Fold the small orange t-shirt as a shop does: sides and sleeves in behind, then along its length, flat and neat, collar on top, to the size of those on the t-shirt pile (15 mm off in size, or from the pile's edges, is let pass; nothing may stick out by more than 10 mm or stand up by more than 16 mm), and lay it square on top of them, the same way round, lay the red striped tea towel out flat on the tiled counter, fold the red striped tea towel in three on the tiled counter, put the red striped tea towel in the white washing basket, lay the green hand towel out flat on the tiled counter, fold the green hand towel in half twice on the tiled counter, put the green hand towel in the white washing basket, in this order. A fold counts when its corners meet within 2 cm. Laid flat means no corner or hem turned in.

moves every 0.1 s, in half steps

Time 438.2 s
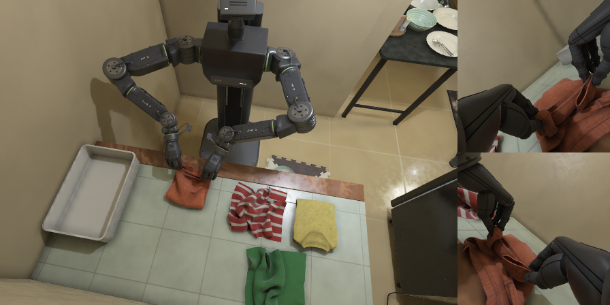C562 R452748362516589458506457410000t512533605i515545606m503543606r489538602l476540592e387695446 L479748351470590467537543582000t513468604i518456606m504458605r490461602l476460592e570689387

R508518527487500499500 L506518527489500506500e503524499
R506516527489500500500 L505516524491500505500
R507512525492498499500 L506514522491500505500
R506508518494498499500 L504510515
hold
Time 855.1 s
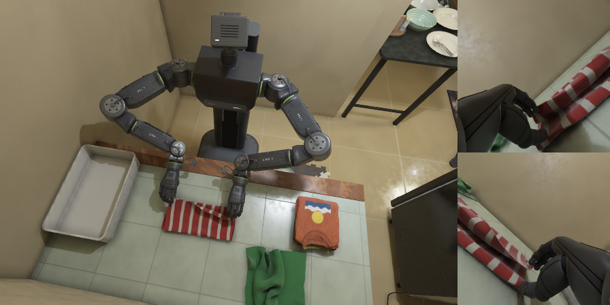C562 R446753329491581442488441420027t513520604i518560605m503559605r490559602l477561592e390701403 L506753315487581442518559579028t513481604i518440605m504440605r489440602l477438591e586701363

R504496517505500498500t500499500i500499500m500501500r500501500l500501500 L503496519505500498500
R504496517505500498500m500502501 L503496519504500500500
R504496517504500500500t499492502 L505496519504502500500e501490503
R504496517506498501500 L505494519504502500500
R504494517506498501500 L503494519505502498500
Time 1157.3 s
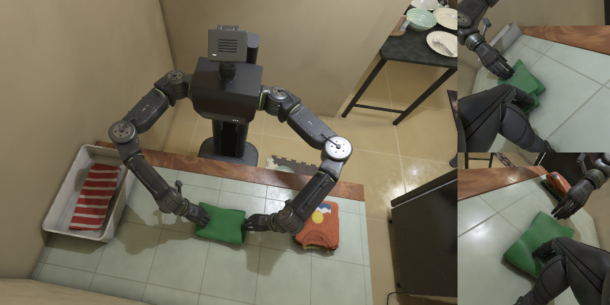C562 R471753312484599504597517480081t513489603i517581606m503590605r490590602l476588586e408698369 L535752303509600498597491478080t513508604i518414605m503413606r489413603l476414587e597694354

Ri500499500
hold
Rm500500499
hold
hold
hold
hold
Rm500500501
hold
hold
hold
hold
hold
Ri500499500
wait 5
Ri500498500
Ri500498501
hold
Ri500498501
Ri500498500
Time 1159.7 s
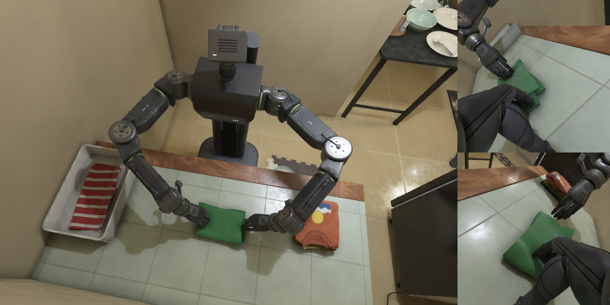C562 R471753312484599504597517480081t513489603i517580607m503590605r490590602l476588586e408698369 L535752303509600498597491479080t513508604i518414605m503413606r489413603l476414587e597694354

Ri500499500
L499500502
R499494502i500500499 L499502502
R499488502i500500499 L498506499
R499482502i500501500 L498510499
R502478501i500500501 L498512499
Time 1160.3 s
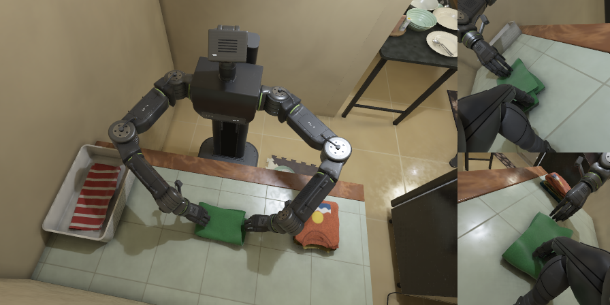C562 R471752312483599504597517481081t513489603i517581606m503590605r490590602l476588586e408697369 L535754303509600498597491479080t513508604i518414605m503413606r489413603l476414587e597695354

R504476502i500506499 L499514502
R506478501498502499500i500507498 L499512502
R509482499i500507498 L499512502
R512486498499502497500 L497510501
R516492498501502498500e514492493 L497508501
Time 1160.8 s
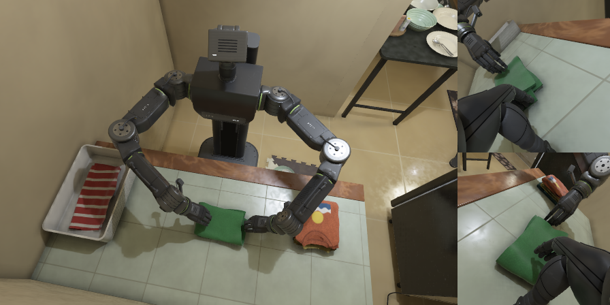C562 R473748311484599503597516479081t513489603i517589604m503590605r490590602l476588586e409695369 L535757302509600498597491479080t513508604i518414605m503413606r489413603l476414587e597696353

R520494498501504498500 L499506502
R526496496 Lm500499500
R533498494498504499500
R539498491498504499500 Li500498500
R546498489498504499500 L499500502
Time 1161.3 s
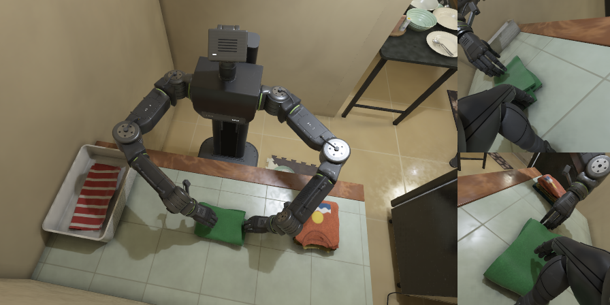C562 R479747310485599504596516477081t513489603i517589604m503590605r490590602l476588586e413694366 L535757302509600498597491479080t513508604i518413605m503413605r489413602l476414587e597696353

R549498488499504497500
R552498490499504497500
R550498489
R550498489500504500500
R549498488500504500500e548498484 Lm501500499
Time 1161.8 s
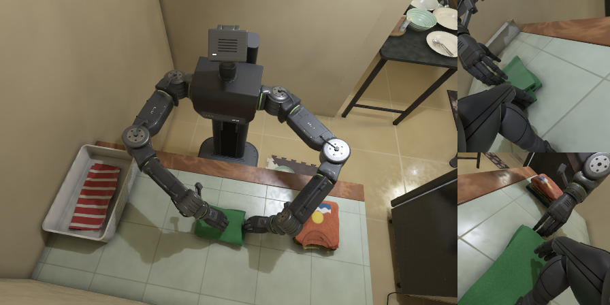C562 R491747307486599505595515474081t513489603i517589604m503590605r490590602l476588586e422695363 L535757302509600498597491479080t513508604i518413605m503413605r489413602l476414587e597696353

R543498490498504499500e543496486
R528498495
hold
R504498502 Lm500500501
Li500501501
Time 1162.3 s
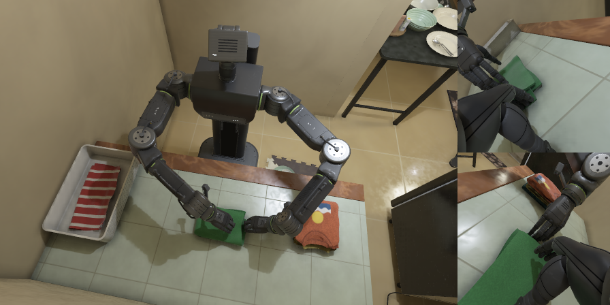C562 R495747305486599504595514473081t513489603i517589604m503590605r490590602l476588586e427694361 L535757302509600498597491479080t513508604i518412605m504412605r489413602l476414587e597696353

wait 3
Lm500501501
hold
Li500498499m500501500
hold
Li500497499
Li500496499
R498506504 Li500496499
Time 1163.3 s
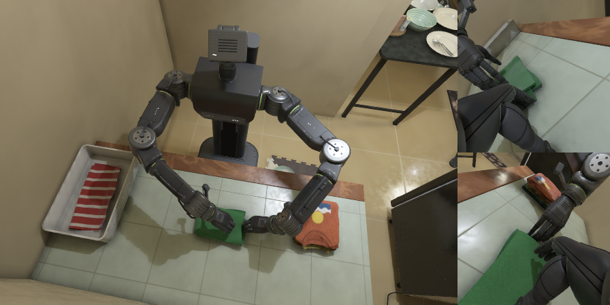C562 R496747305486599504595514473081t513489603i517589604m503590605r490590602l476588586e427694361 L535757302509600498597491479080t513508604i518414605m504413605r489413602l476414587e597696353

R498512506 L499502502i500497499
R498518506 Li500499500
R499520506 Li500501500
R499518506 L499502502
R498516506
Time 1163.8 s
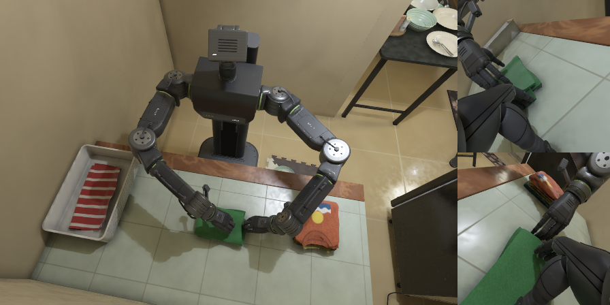C562 R496751306486599504595514473081t513489603i517589604m503590605r490590602l476588586e427696361 L535757302508600498597491479080t513508604i518413605m504413605r489413602l476414587e597697353

R498512504 L499502502m499501501
R498510504501500498500
R499508502
R500506500
R500506500
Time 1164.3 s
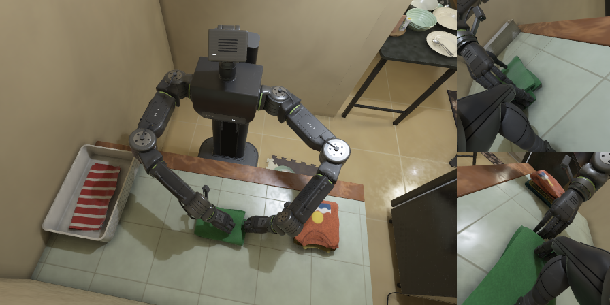C562 R496753306487599504595514473081t513489603i517589604m503590605r490590602l476588586e427698361 L535757302508600498597492478080t513508604i518413605m503413605r489413602l476414587e597697353

R501504498
hold
R501500498 Lm500501500
R502500496
R502500496
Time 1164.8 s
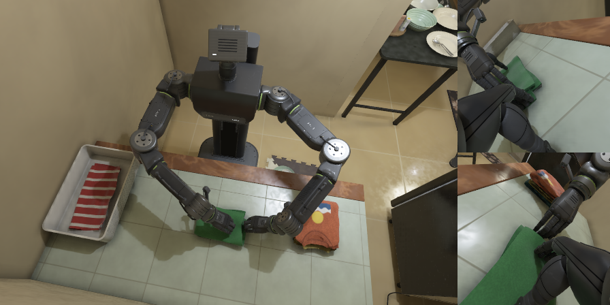C562 R496754305487599504595514473081t513489603i517589604m504589605r490590602l476588586e428698361 L535757302508600498597492478080t513508604i518413605m503413605r489413602l476414587e597697353

R502500496
R502500496i501500500 L499502502
R502500494
R502500494m499501499
R503500493
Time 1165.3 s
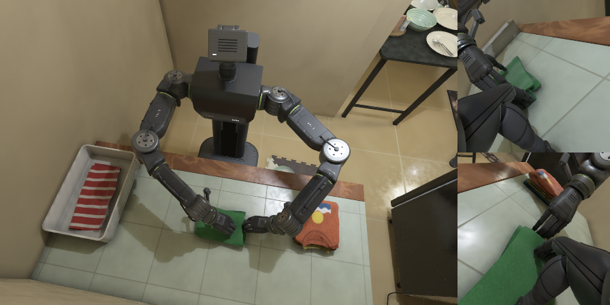C562 R497754304487599504595514473081t513489603i518589604m504589605r490590602l476588586e429699360 L535757302508600498597492478080t513508604i518413605m503413605r489413602l476414587e597697353

R503500493
R503500493
R505500493 Li500501500
R502500494i499499500 Lm500501501
Rm499501501
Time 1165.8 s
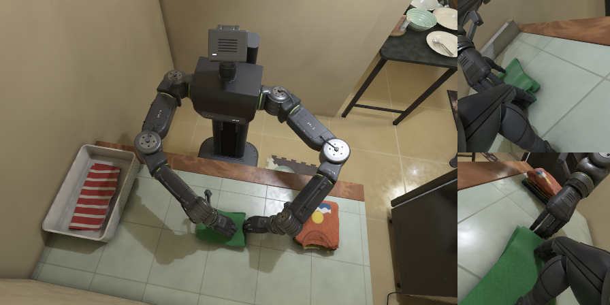C562 R498754302487599504595514473081t513489603i518588604m503590605r490590602l476588586e431699360 L535757302508600498597492479080t513508604i518414605m503413605r489413602l476414587e597697353

Ri499498500 Li500502501
Ri500497501 Li500501501
Ri500497501m500501500 Li500500501
Ri500496501 Li500499500
Ri500496501
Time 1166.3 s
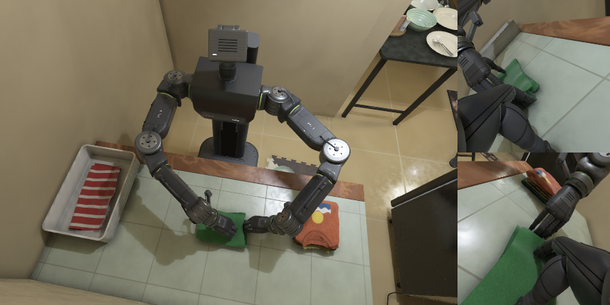C562 R498754302487599504595514473081t513489603i517586605m503589606r490590602l476588586e432699360 L535757302508600498597492479080t513508604i518414605m503413605r489413602l476414587e597697353

Ri500496501
Ri500496501 Lm500500501
Ri500496501 Li500499500
hold
R499500502
hold
hold
Rm499502499
Lm500501500
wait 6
Rm500501500
hold
Lm499500500
hold
hold
hold
Lm500501500
hold
Lm500500501
Rm500501501 Li501498499
hold
hold
Ri500499500
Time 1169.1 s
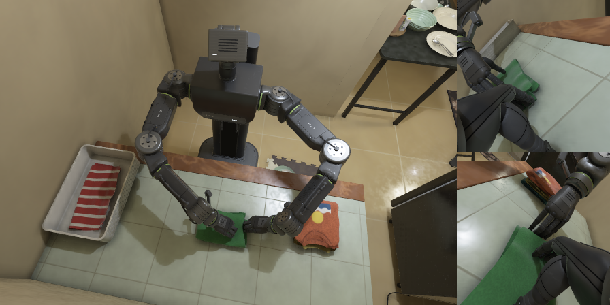C562 R498754302487599504595514473081t513489603i517580606m503589606r490590602l476588586e432699359 L535757302508600498597492479080t513508604i518415605m503413605r489413602l476414587e597697353

hold
Ri500499500m500502499
Ri500500501 Li500496498
Li500496498
Ri500499500 Li500496498
Ri500501499 Li500495497
Ri500502499 Li500495497m501500500
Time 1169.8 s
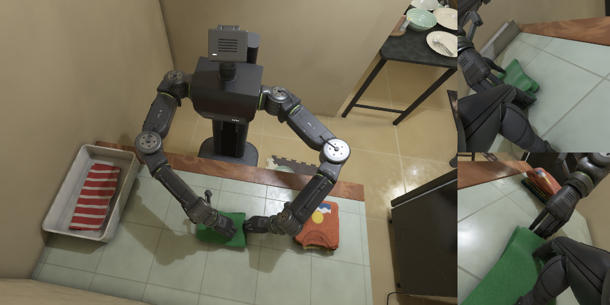C562 R498754302487599504595514473081t513489603i517581606m503590605r490590602l476588586e432699359 L535757302508600498597492479080t513508604i518414605m503413605r489413602l476414587e597697353

Ri500503499 Li500494497
Li500496498
Rm499501500 Li500497499
Ri500501500 Li500498499
Ri501500500
Ri500499500m499500500
Rm500500499 Li500498499m500501501
Rm500500499
Ri500499500m499500500
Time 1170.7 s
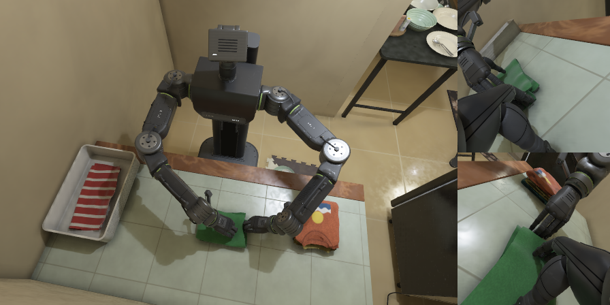C562 R498754302487599504595514473081t513489603i517582606m503590605r490590602l476588586e432699359 L535757302508600498597492479080t513508604i517414605m504413605r489413602l476414587e597697353

Rm500500501
Ri500498501 Li501497498
Li501496498
Ri500497501 Li501496498
Li500495497
Li500495497
Ri500499500 Li500494497
Li500499499
Li500501500
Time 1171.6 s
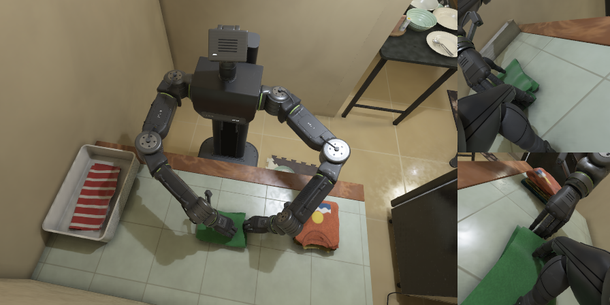C562 R498754302487599504595514473081t513489603i517580606m503590605r490590602l476588586e432699359 L535757302508600498597492479080t513508604i518413605m503413605r489413602l476414587e597697353

Ri501500500
hold
Li500497499
Li500496499
Ri499500500
Li500497499
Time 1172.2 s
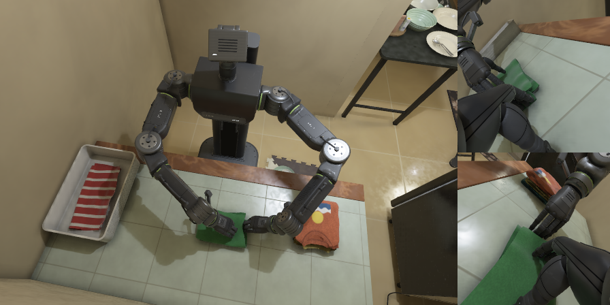C562 R498754302487599504595514473081t513489603i518581606m504590605r490590602l476588586e432699359 L535757302508600498597492479080t513508604i518413605m503413605r489413602l476414587e597697353

hold
Li500501500
Lm499500500
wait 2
Li500497499
R499498502i501500500 Li501496499
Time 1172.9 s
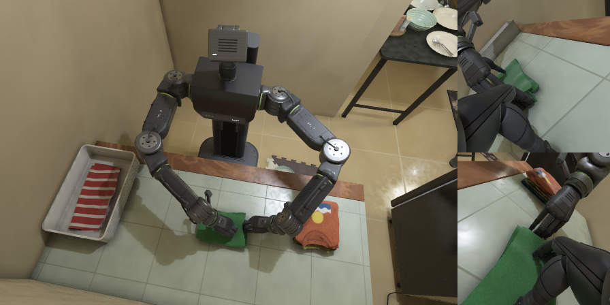C562 R498754302487599504595514473081t513489603i517581606m503590605r490590602l476588586e432699359 L535757302508600498597492478080t513508604i517415606m503413605r489413602l476414587e597697353

R497488503 Lm501500500
R494474504 Li501496499
R493468501498506499500m500500499
R494470499497510497500i500506499 Lm500500501
R496476494496516494500i500508498m500499500e490486502
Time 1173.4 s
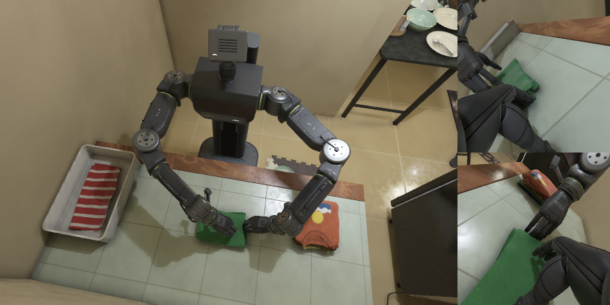C562 R497749302488599504594512469081t513489603i518585606m503590605r490590602l476588586e430697360 L535757302508600498597492479080t513508604i518412605m504413605r489413602l476414587e597697353

R500482489497518492500m500500501e495490502 Li499499500m500501501
R505486483498520490500e502492501 Li499500500
R507490479496520489500 Li500501500
R510492476495520491500
R512494477496516494500
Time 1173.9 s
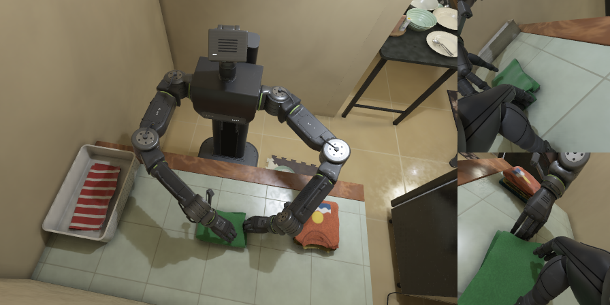C562 R499747297495600502589506456081t513489603i518586605m503590606r490590602l476588586e430695360 L535757302508600498597492479080t513508604i518413605m503413605r489413602l476414587e597697353

R510496482498512495500
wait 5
Lm499500500
R499500502
hold
hold
R499500502
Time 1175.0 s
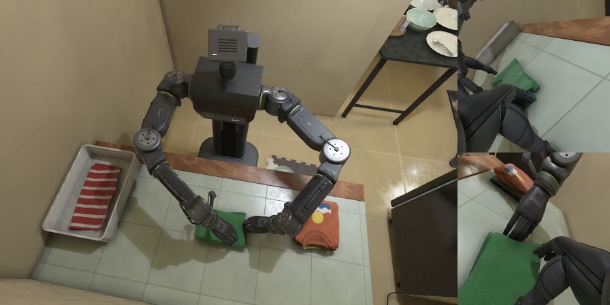C562 R500747295497600502588504452081t513489603i518587605m503590606r490590602l476588586e431695360 L535757302508600498597492478080t513508604i518412604m503413605r489413602l476414587e597697353

hold
Li500501501
Lm500501501
hold
Rt510505502i500505498m500502499
Rt537530499i501515493m500510498r499505498l500501499
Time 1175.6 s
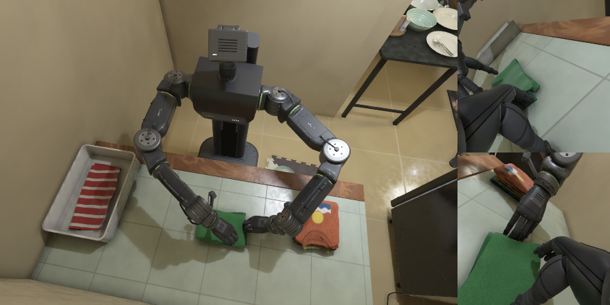C562 R500747295497600502588504452081t520492604i518589604m503591605r490590602l476588586e432696360 L535757302508600498597492478080t513508604i518413605m503413605r489413602l476414587e597697353

Rt549555485i503526484m500526491r498510496l497505496
Rt535573468i504526481m500529487r497523487l493511492 Li499500500
Rt497571461i503519483m500525484r497522486l492513489
Rt484545473m500513490l493511489
Rt486519489m500506494r499507494
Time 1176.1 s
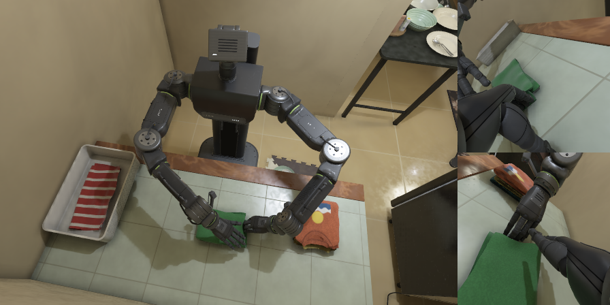C562 R500747295497600502588504452029t555580567i522617586m503626589r486616587l469599577e432696360 L535757302508600498597492478080t513508604i517413605m503413605r489413602l476414587e597697353

Rt494503500i501500500m500497503r499502498 Li501500500
Rt495495508i502495505m500465518r500486509l500497502
Rt490489512i503486511m501422507r503440513l504467513
Rt484485512i502479513m501416467r506417482l512437498
Rt482487507i501483510m501448449r505436454l513439469
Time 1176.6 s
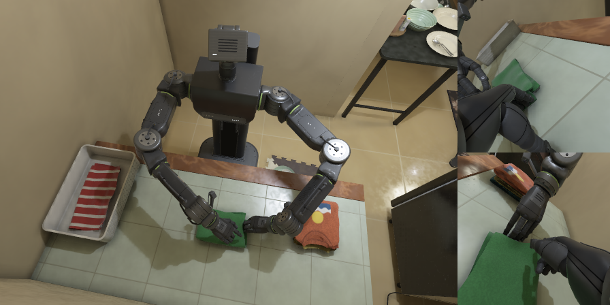C562 R500747295497600502588504452000t536572578i524599599m504538579r490541585l477549583e432696360 L535757302508600498597492478080t513508604i518413605m503413605r489413602l476414587e597697353

Rl503468460
Ri500496501l505494473
Rt499498500m500500496r500500494l503501490 Lm501500500
Ri500499500r500501496l501500496 Lm501500500
R504506502 Li499500500m500500501
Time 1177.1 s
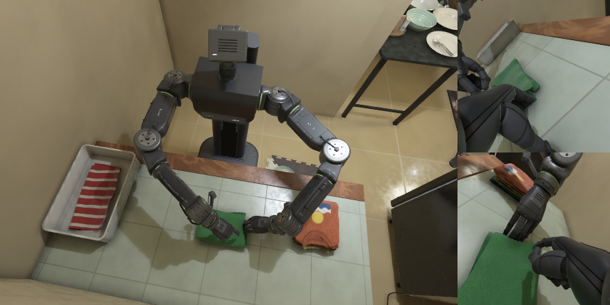C562 R500747295497600502588504452000t528566579i524592602m504534554r491531551l481531547e432696360 L535757302508600498597492479080t513508604i518413605m504413605r489413602l476414587e597697353

R507514503 Lm500500501
R511520505
R511522505
R510520502
R508518501498498499500 Li501500500
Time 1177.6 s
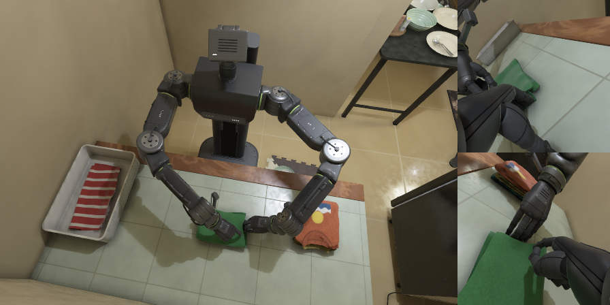C562 R503751295497600502588504452000t528566579i524592602m504534554r491531550l481531546e433698359 L535757302508600498597492479080t513508604i517413605m503413606r489413602l476414587e597697353

R506516502 Lm500500499
R506516502
R503516503
R501514503 Lm500500501
R501512503
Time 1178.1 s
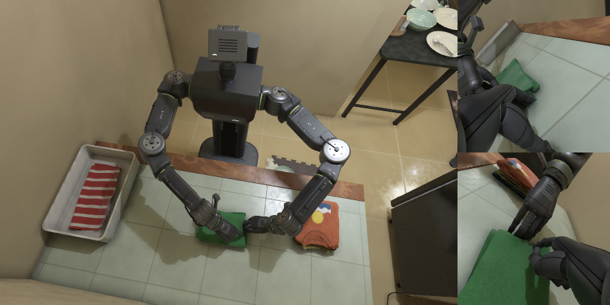C562 R504754295497600501588503453000t528566579i524592602m504534554r491531550l481531546e434700359 L535757302508600498597492479080t513508604i518413605m504413604r489413602l476414587e597697353

R500510500
R500508500
hold
R500502500 Li500499500
R498500499
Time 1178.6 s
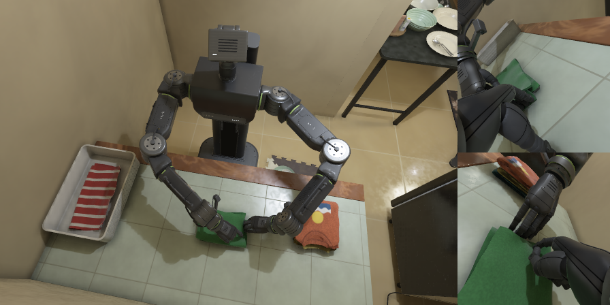C562 R504756295497600501588503453000t528566579i525592602m504534554r491531550l481531546e435701359 L535757302508600498597492479080t513508604i518413605m503413605r489413602l476414587e597697353

R499500497
R499500497 Lm500501501
R498500495i499500500 Li499500500
R498500495
R496500494
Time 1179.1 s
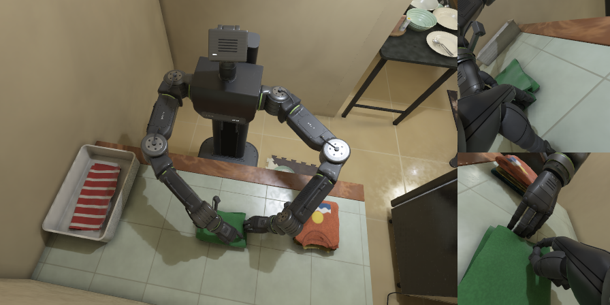C562 R504756294497600501588503453000t528566579i524592602m504534554r491531550l481531546e436702359 L535757302508600498597492479080t513508604i517413605m503413605r489413602l476414587e597697353

R497498492i499500501
R497498492 Li501500500
R497498492
R497500492
R496500489
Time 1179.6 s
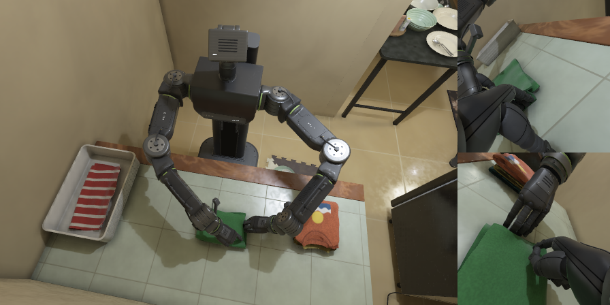C562 R504756292497600501588503453000t528566579i524593602m504534554r491531550l481531546e438703358 L535757302508600498597492479080t513508604i518413605m503413605r489413602l476414587e597697353

hold
Ri500499499
hold
hold
hold
R496486505
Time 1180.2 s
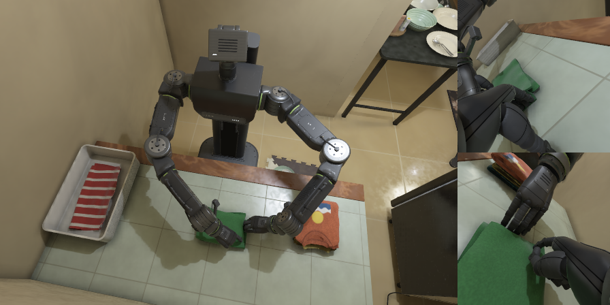C562 R503756291497600501588503453000t528566579i524592601m504534554r491531550l481531546e439703358 L535757302508600498597492479080t513508604i518413605m503413605r489413602l476414587e597697353

R491472505500502500500
R487466510
R484468513500504500500e479474504
R482474523500510500500
R478478530500514500500
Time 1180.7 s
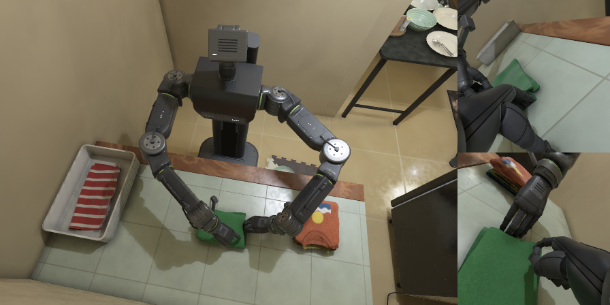C562 R501750292497600501587503451000t528566579i524592601m504534554r491531550l481531546e434698359 L535757302508600498597492479080t513508604i518413605m503413605r489413602l476414587e597696353

R478484541501518498500
R479488550499520497500 Lm499500500
R485492555499522497500
R494494554501522498500e467458516
R501496553501522498500e478456515 Lm501500500
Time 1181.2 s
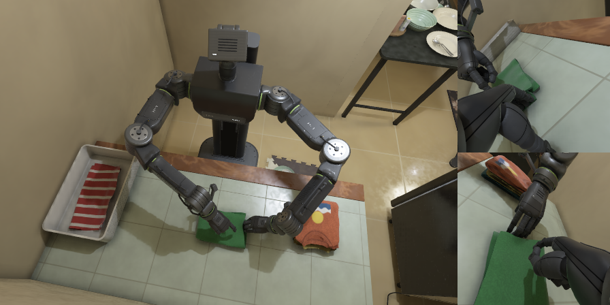C562 R498748301498600500580502440000t528566579i524592601m504534554r491531550l481531546e424690362 L535757302508600498597492479080t513508604i518413605m503413605r489413602l476414587e597697353

R507498551501522498500e488458512 Lm501500500
R509500550501522498500e495460511 Li500501500
R511500550501522498500e501464509
R511500550498522499500 Lm500500501
R514500549498522499500 Li499500500
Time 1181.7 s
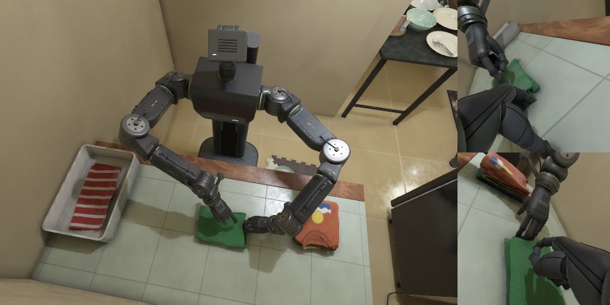C562 R500748312499600500568501426000t528566579i524592601m504534554r491531550l481531546e422681365 L535757302508600498597492479080t513508604i518413605m503413605r489413602l476414587e597697353

R513502547500522500500
R516504544501522498500
R520506539501522498500
R524508534500520500500
R529512530500518500500 Li501500500
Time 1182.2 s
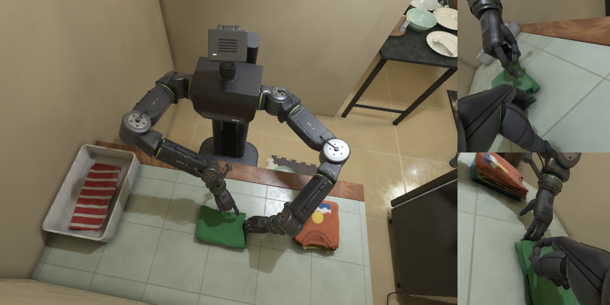C562 R504749321500600500555500416000t528566579i524592601m504534554r491531550l481531546e425678365 L535757302508600498597492479080t513508604i517413605m503413605r489413602l476414587e597697353

R532514527500518500500
R534514523500516500500
R531514520500514500500
R520510513
hold
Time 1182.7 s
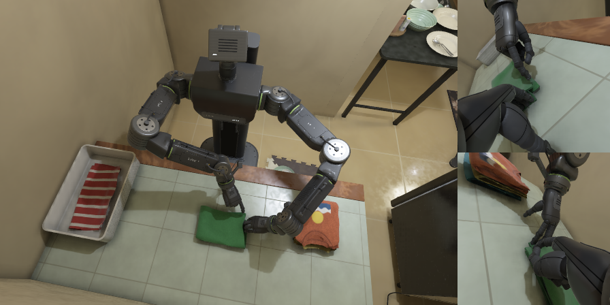C562 R511752325500600500545500411000t528566579i524592601m504534554r491531550l481531546e431680363 L535757302508600498597492479080t513508604i518413605m503413605r489413602l476414587e597697353

R501500503500502500500
hold
hold
R499502502
R500506500
R500510500
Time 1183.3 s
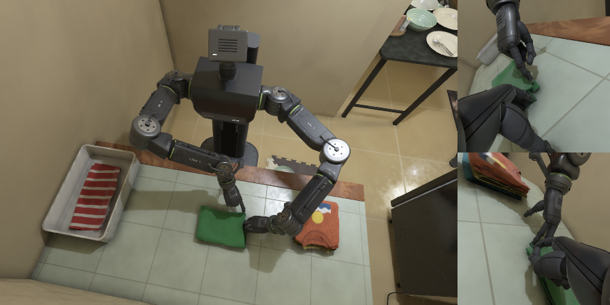C562 R511753325500600500545500411000t528566579i524592601m504534554r491531550l481531546e432680362 L535757302508600498597492479080t513508604i518413605m503413605r489413602l476414587e597697353

R499510497
R499512497e508504497
R499512497
R498514499
R497514501
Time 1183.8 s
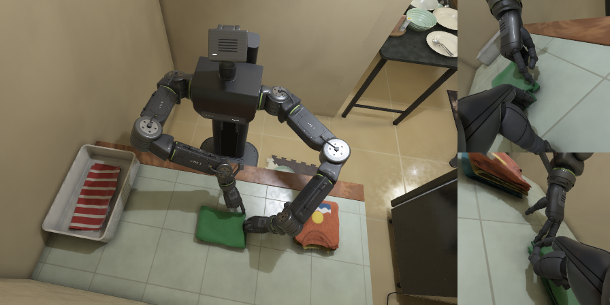C562 R511755324500600500545500411000t528566579i524592601m504534554r491531550l481531546e433681362 L535757302508600498597492479080t513508604i518413605m503413605r489413602l476414587e597697353

R499512502
R499512502
R499510502
R497510501
hold
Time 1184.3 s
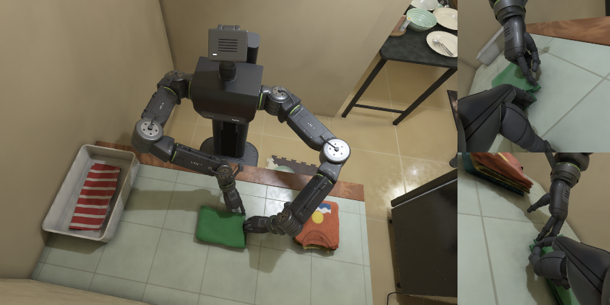C562 R511758324500600500545500411000t528566579i524592601m504534554r491531550l481531546e433683361 L535757302508600498597492479080t513508604i518413605m503413605r489413602l476414587e597697353

hold
Ri500500501
R499500502
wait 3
R499502502
hold
Lm501500500
hold
hold
L500502504
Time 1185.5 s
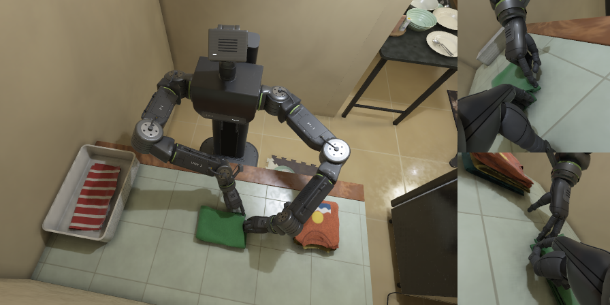C562 R511759324500600500545500411000t528566579i524592602m504534554r491531550l481531546e433684361 L535757302508600498597492479080t513508604i518413605m504413605r489413602l476414587e597697353

Ri500500499
L502502505m500501500
L501502507i499500500
Lm500501500
Ri500500501 L501502509
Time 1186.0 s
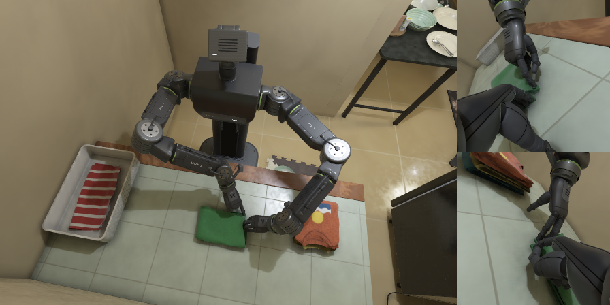C562 R511759324500600500545500411000t528566579i524593601m504534554r491531550l481531546e433684361 L535757303508600498597492479080t513508604i517413605m503413604r489413602l476414587e597697354

L501502509m501500501
L501502509
Ri500499500 L501502509i501501500
L500502511m501501501
L502502512
